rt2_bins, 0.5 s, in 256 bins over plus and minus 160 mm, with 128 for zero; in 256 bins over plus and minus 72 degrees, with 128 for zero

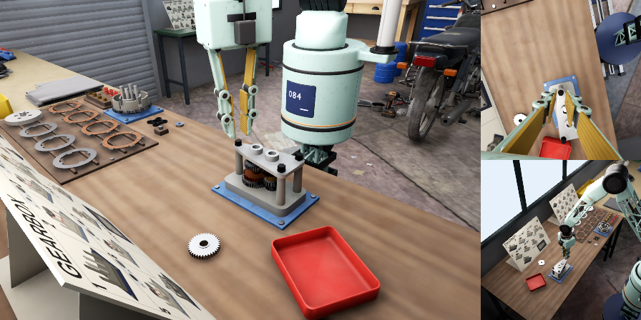R 644 193 969, 0 0 -100, -93 38 0, 23. Base. Camera 1080 636 1245, -61 -61 -50, -69 72 -3

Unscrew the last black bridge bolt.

0 128 127 110 128 128 68 255 128 128 128
